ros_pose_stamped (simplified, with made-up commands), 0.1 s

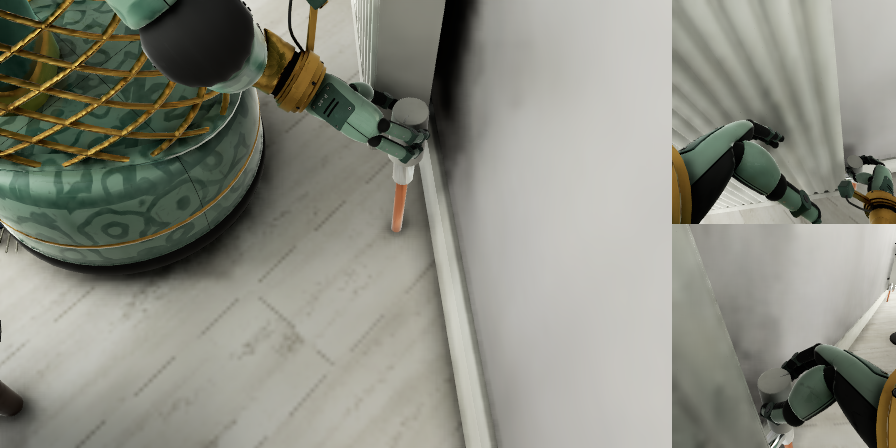R 383 -145 239, 72 31 -62, 39 -92 -1, 37, tips 13 14 104, 18 64 106, 3 63 105. L 289 -15 482, 11 -36 -93, -93 -36 3, 81, tips 13 10 103, 18 -89 104, 3 -89 105. Camera 289 -577 766, 1 50 -86, 100 -6 -2
right_pose: {position: {x: 0.3833, y: -0.1449, z: 0.2385}, orientation: {x: -0.881, y: -0.178, z: -0.429, w: 0.089}}
right_gripper: {position: 0.0368}
right_thumb: {thumb_x: 0.0135, thumb_y: 0.0141, thumb_z: 0.1043}
right_index: {index_x: 0.0183, index_y: 0.0635, index_z: 0.1056}
right_middle: {middle_x: 0.0034, middle_y: 0.0634, middle_z: 0.1050}
left_pose: {position: {x: 0.2891, y: -0.0147, z: 0.4823}, orientation: {x: 0.810, y: -0.554, z: 0.152, w: 0.119}}
left_gripper: {position: 0.0806}
left_thumb: {thumb_x: 0.0127, thumb_y: 0.0103, thumb_z: 0.1033}
left_index: {index_x: 0.0178, index_y: -0.0890, index_z: 0.1043}
left_middle: {middle_x: 0.0034, middle_y: -0.0895, middle_z: 0.1053}

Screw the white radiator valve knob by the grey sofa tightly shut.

right_pose: {position: {x: 0.3850, y: -0.1442, z: 0.2379}, orientation: {x: -0.870, y: -0.226, z: -0.423, w: 0.115}}
right_gripper: {position: 0.0415}
right_thumb: {thumb_x: 0.0125, thumb_y: 0.0111, thumb_z: 0.1043}
right_index: {index_x: 0.0173, index_y: 0.0665, index_z: 0.1056}
right_middle: {middle_x: 0.0034, middle_y: 0.0664, middle_z: 0.1050}
left_pose: {position: {x: 0.2894, y: -0.0146, z: 0.4823}, orientation: {x: 0.810, y: -0.554, z: 0.152, w: 0.119}}
